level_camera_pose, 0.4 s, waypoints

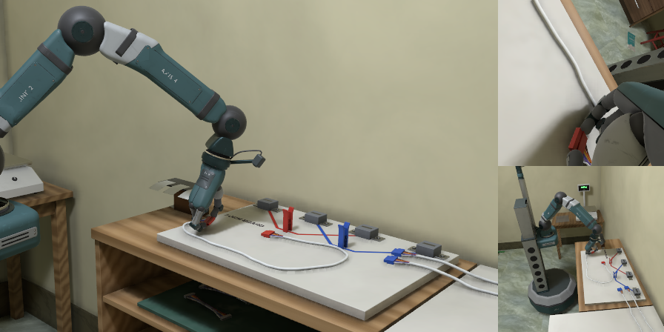R -84 470 1381, 4 89 45, -58 39 -72, 13, tips 17 27 107, 18 66 108, 6 45 63. Base. Camera 505, 0 24 97, 100 -2 0
R479617595504589545442539428013t500500500i500500500m500500500 B500500500

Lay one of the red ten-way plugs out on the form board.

R484620596505597523416516449000t500510496i502487493
